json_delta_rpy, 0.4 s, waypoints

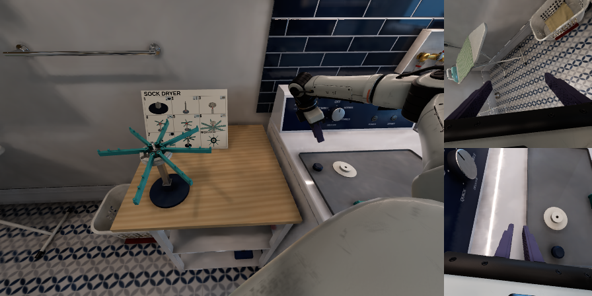R 384 -665 69, -31 -47 -83, -84 55 0, 22. L 384 538 208, 67 20 -71, -51 -56 -65, 128. Base. Camera 144 -43 482, 63 -39 -67, -52 -85 0

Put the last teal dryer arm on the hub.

{"right": {"position": {"x": -1.5, "y": -0.2, "z": 0.9}, "rotation": {"roll": 0.0, "pitch": -0.2, "yaw": 0.0}}, "left": {"position": {"x": -1.7, "y": 0.0, "z": 0.8}, "rotation": {"roll": 0.0, "pitch": -0.2, "yaw": 0.0}}, "base": {"forward": -81.0, "left": -0.5, "turn_left": 1.2}}
